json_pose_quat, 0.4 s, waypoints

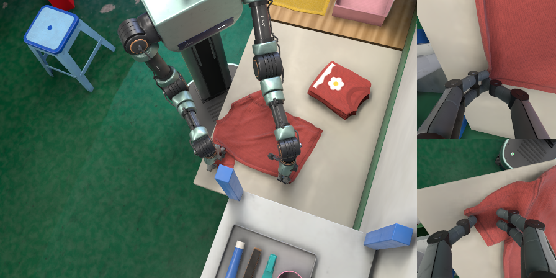R 471 -180 19, 2 7 -100, -58 81 5, 35, tips 0 -26 145, 12 26 146, -12 26 146. L 679 42 48, 23 -14 -96, -49 84 -24, 0, tips 0 0 142, 12 -4 146, -12 0 144. Base. Camera 958 -151 1695, -33 -1 -94, 42 89 -16
{"right": {"position": [0.471, -0.180, 0.019], "rotation": [0.019, -0.305, 0.952, 0.031], "gripper": 0.035, "thumb": [0.000, -0.026, 0.145], "index": [0.012, 0.026, 0.146], "middle": [-0.012, 0.026, 0.146]}, "left": {"position": [0.679, 0.042, 0.048], "rotation": [0.093, -0.267, 0.954, -0.101], "gripper": 0.000, "thumb": [0.000, 0.000, 0.142], "index": [0.012, -0.004, 0.146], "middle": [-0.012, 0.000, 0.144]}, "base": [0.000, 0.000, 0.000]}

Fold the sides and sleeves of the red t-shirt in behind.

{"right": {"position": [0.470, -0.177, 0.016], "rotation": [0.017, -0.304, 0.952, 0.039], "gripper": 0.000, "thumb": [0.000, 0.001, 0.135], "index": [0.012, 0.004, 0.140], "middle": [-0.012, 0.003, 0.140]}, "left": {"position": [0.680, 0.042, 0.048], "thumb": [0.000, -0.015, 0.132], "index": [0.012, 0.013, 0.136], "middle": [-0.012, 0.012, 0.137]}}
